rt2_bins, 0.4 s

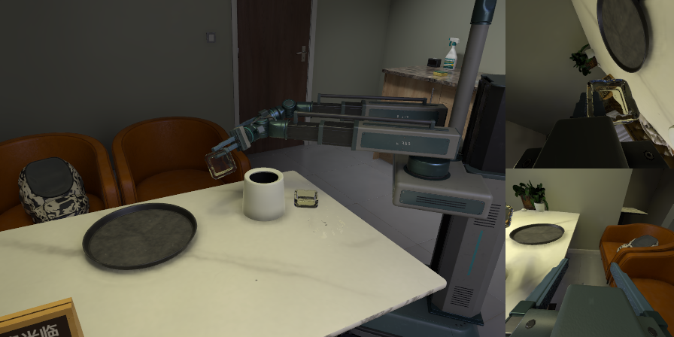R 784 59 184, 70 65 -30, 68 -74 0, 80. L 729 428 228, 35 93 -11, -40 4 -91, 10. Camera 232 1427 666, 32 -85 -41, -94 -34 -1

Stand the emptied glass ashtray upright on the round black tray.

0 128 128 128 128 128 128 0 170 156 122 101 80 109 255
